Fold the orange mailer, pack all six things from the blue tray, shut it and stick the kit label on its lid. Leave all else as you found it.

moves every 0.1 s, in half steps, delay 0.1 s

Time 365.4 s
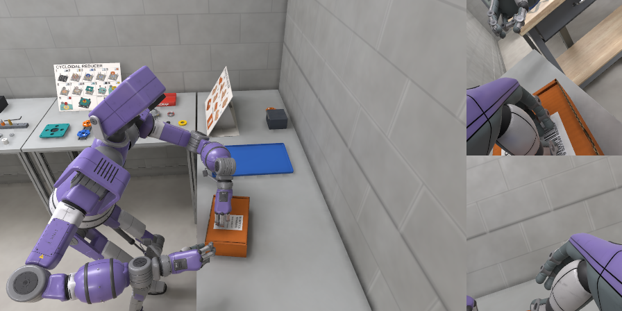C539 R480729415550545574586463464021t515529625i523565625m507565626r490540566e364708370 L491753464500600500504500600016t519469624i524438625m507439625r490460566e462721551

L542508498t497502500
L540508499t496495499i499502500m499502500r500500499
L540510501t496489497i499505498m499505498r500500497
L542510500t498487496i499506498m500506498
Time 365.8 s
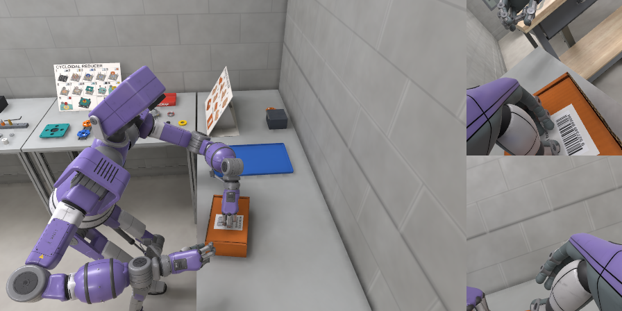C539 R480729415550545574586463464021t515529625i523565625m507565626r490540566e364708370 L499753464500600499504501600013t518467624i524440625m506439625r490460565e464719548

L542508500t499493498i499503499m500503499r500500497
L540506499t499501501i500499501m500500501r500500497
L534508501t498511504i501492503m500494503r500500502
L528510501t498511503i501491503m500492503r500500504
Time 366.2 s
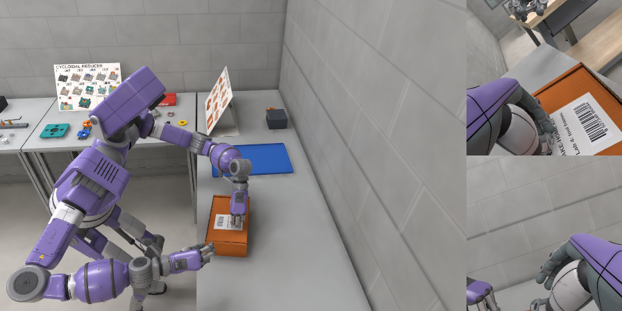C539 R480729415550545574586463464021t515529625i523565625m507565626r490540566e364708370 L507753463500600499504501600000t517459622i523445623m506444623r490460561e466716543

L520510502t497512503i501490503m501492503
L511512502502500499500t497511502i501492502m501493502
Lt497510502i501493502
L503512503i501493501m500495502
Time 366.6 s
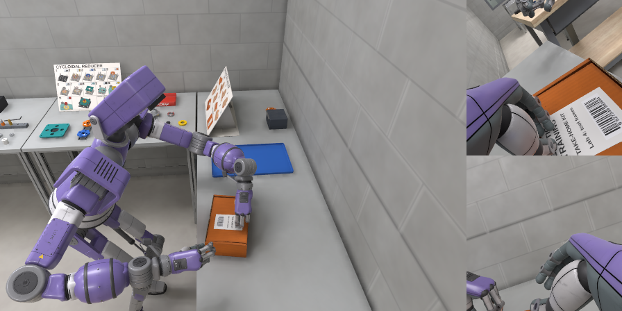C539 R480729415550545574586463464021t515529625i523565625m507565626r490540566e364708370 L510753463500600499504501600013t517466624i523439625m507438625r490460566e466715542

Lt496509501
Lt496508501
Lm500498502
Li501498501
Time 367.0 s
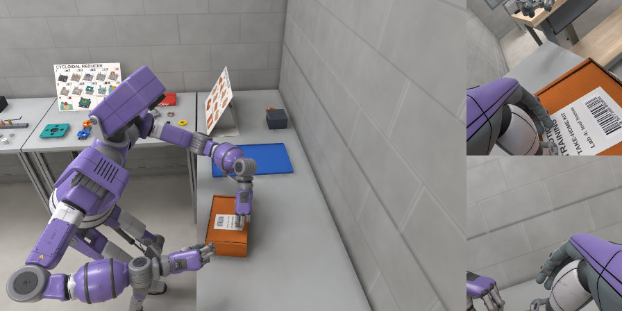C539 R480729415550545574586463464021t515529625i523565625m507565626r490540566e364708370 L510753463500600499504501600020t515470624i524435626m506437625r490460566e467715542

Rt500499500i501501501m500501500 L501512504t497509501i501495501m500494502
Rt500493500i501507501m500507500 L501502504t498515500i500489500m500487501
Rt500488500i500512500m500513500 L501488504t498522499i500482499m499479500
Rt500486500i500514500m500514500 L497472516t500522498i500479498m499476499
L488458534t502507500i499492499m500488499
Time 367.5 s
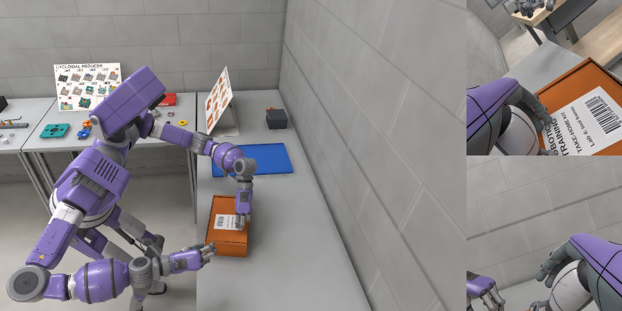C539 R480729415550545574586463464038t515521625i524573626m507574626r490540566e364708370 L510751463500600500504500600050t513487624i524421626m506422626r490460566e467714543

L479456558t502497500i499501500m500500499
L474460574t502493501m501506500
L471462590
L467466596i500502500
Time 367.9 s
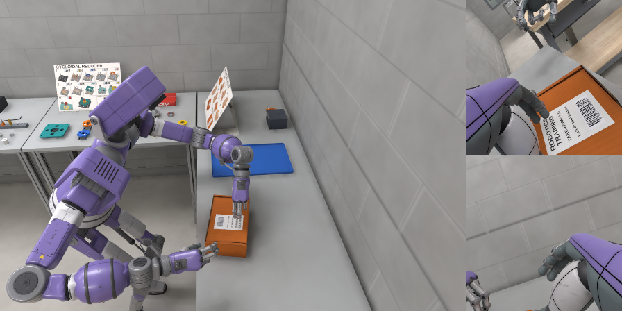C539 R480729415550545574586463464052t515514625i524580626m507580626r490540566e364708370 L506743476501600500504500600055t515488624i523419625m506418625r490460566e464714557

L465466603t500499500m500501500
L465466603
L465466603e460480588
L464464605
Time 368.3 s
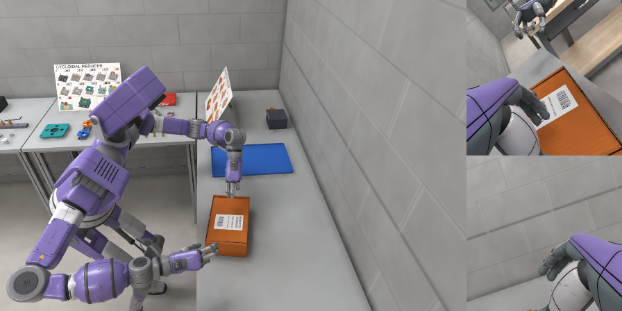C539 R480729415550545574586463464052t515514625i524580626m507580626r490540566e364708370 L499735496501600500504500600052t515487624i523420625m507419625r490460566e457712575

L464464605
L465466601
L468470593
L475476576
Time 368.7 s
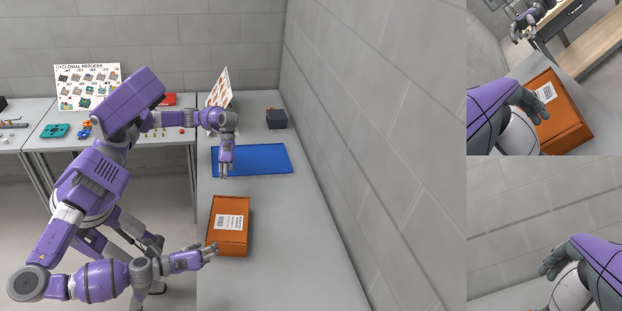C539 R480729415550545574586463464052t515514625i524580626m507580626r490540566e364708370 L491728517501600500504500600052t515487624i523420625m506419625r490460566e446707591

L484484548
L494494519503500501500
hold
hold
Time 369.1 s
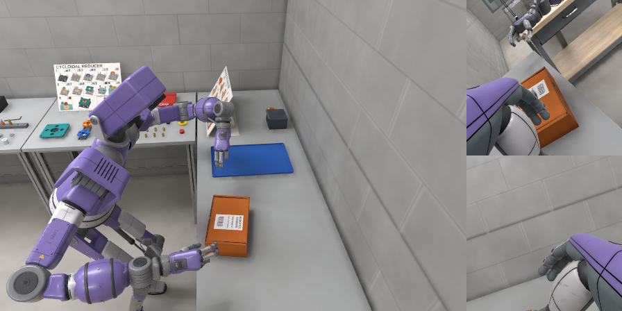C539 R480729415550545574586463464052t515514625i524580626m507580626r490540566e364708370 L489725526501600501504499600052t515487624i523420625m506419625r490460566e443705595

hold
L500500500
hold
R498500501
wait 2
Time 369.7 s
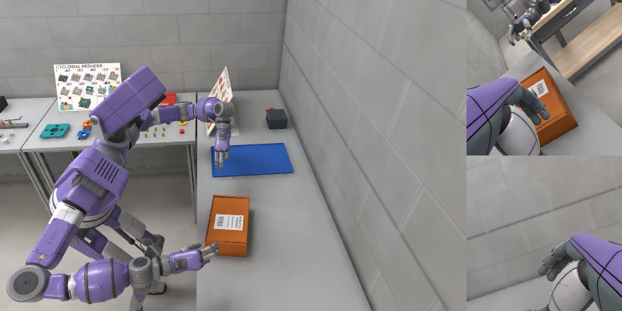C539 R480729415550545574586463464052t515514625i524580626m507580626r490540566e364708370 L489725526500600501504499600052t515487624i523420625m506419625r490460566e443705594

hold
hold
hold
hold
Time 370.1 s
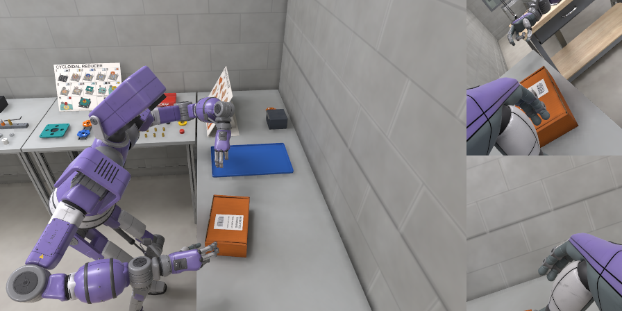C539 R480729415550545574586463464052t515514625i524580626m507580626r490540566e364708370 L489725526500600501504499600052t515487624i523420625m506419625r490460566e443705594

hold
hold
hold
hold
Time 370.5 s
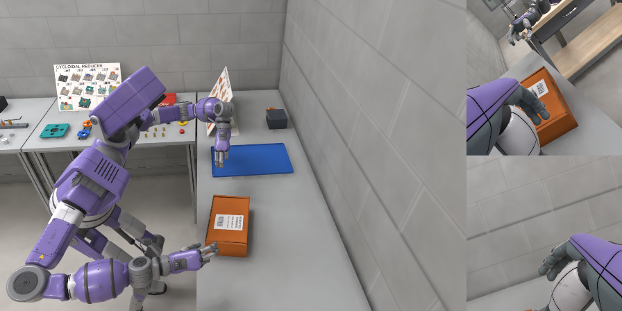C539 R480729415550545574586463464052t515514625i524580626m507580626r490540566e364708370 L489725526500600501504499600052t515487624i523420625m507419625r490460566e443705594

done
